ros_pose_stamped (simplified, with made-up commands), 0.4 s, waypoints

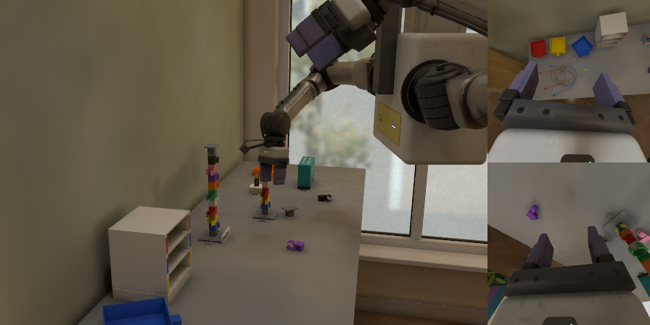R 345 -341 182, 5 15 -99, 55 -83 -10, 60. L 324 388 607, 76 -16 -63, -40 -88 -26, 94. Base. Camera 419 1217 643, 1 -97 -25, -100 -1 0
right_pose: {position: {x: 0.3449, y: -0.3406, z: 0.1821}, orientation: {x: -0.956, y: -0.284, z: -0.045, w: 0.063}}
right_gripper: {position: 0.0598}
left_pose: {position: {x: 0.3245, y: 0.3878, z: 0.6074}, orientation: {x: -0.868, y: 0.245, z: -0.430, w: 0.029}}
left_gripper: {position: 0.0940}
base: {forward: 0.0000, left: 0.0000, turn_left: 0.000}

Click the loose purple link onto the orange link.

right_pose: {position: {x: 0.3130, y: -0.2704, z: 0.1358}, orientation: {x: -0.881, y: -0.407, z: -0.220, w: 0.103}}
left_pose: {position: {x: 0.3246, y: 0.3879, z: 0.6074}, orientation: {x: -0.868, y: 0.245, z: -0.430, w: 0.029}}
base: {forward: 0.0001, left: 0.0002, turn_left: 0.000}
